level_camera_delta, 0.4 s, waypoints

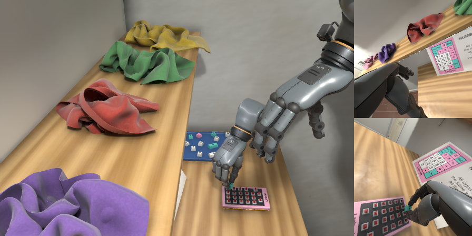R 138 650 810, 0 100 2, -77 1 -64, 2, tips 17 33 124, 25 60 125, 6 44 72, -13 40 64. L 181 299 483, 0 100 0, 95 0 32, 96, tips 17 13 122, 29 -106 123, 6 -107 125, -18 -107 121. Camera 715, -1 47 88, 100 3 0

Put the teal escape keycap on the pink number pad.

R492504463499446500498t500502499i500499499m500500500r500500500 L500500500500500500500
